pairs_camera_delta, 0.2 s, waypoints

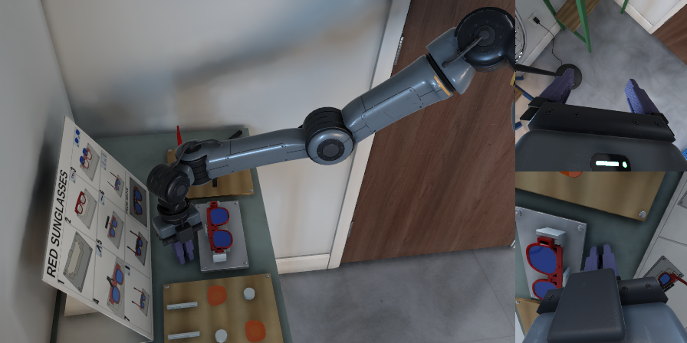R -168 191 1171, 7 80 60, -85 36 -39, 11. L 374 411 831, -38 31 87, 78 -40 49, 94. Base. Camera 1811, 4 -70 -71

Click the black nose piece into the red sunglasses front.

R: position x=+4 y=-24 z=-22 rotation rx=+0.3 ry=+0.8 rz=+6.0 grip=-11 | L: position x=+0 y=+0 z=+0 | base forward=+0 left=+0 turn_left=+0.0
